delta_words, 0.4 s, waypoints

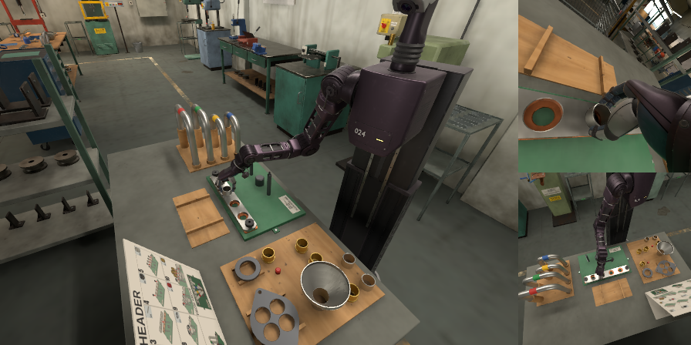R -137 698 808, -1 100 0, -100 -1 2, 39, tips 13 12 105, 20 63 106, 5 63 105, -9 36 47, -18 35 43. Base. Camera 741, 0 60 80, 100 -1 0

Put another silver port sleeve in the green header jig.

R right 23 up 47 near 18 ccw 7 open 17t500494500i500510500m500509500r500499503l500499502 B500500500
